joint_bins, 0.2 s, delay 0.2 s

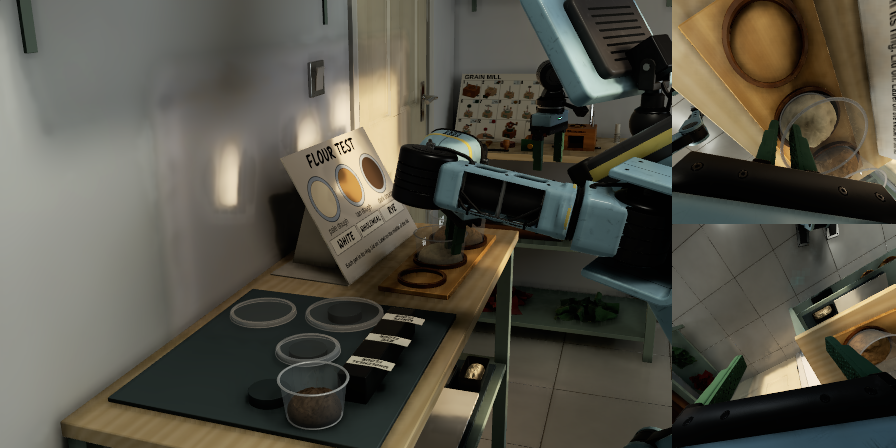R joints 6 128 33 103 122 -82 31, 481 -366 984, 0 0 -100, 0 100 0, 110. L joints 135 20 -98 100 -91 76 142, 525 17 863, 19 -11 -98, 85 -47 22, 17. Torso joints 303. Base. Camera -233 1353 1370, 60 -75 -28, -78 -62 -3

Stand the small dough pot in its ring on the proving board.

128 128 128 128 128 128 128 255 128 128 128 128 128 128 128 51 128 128 128 128
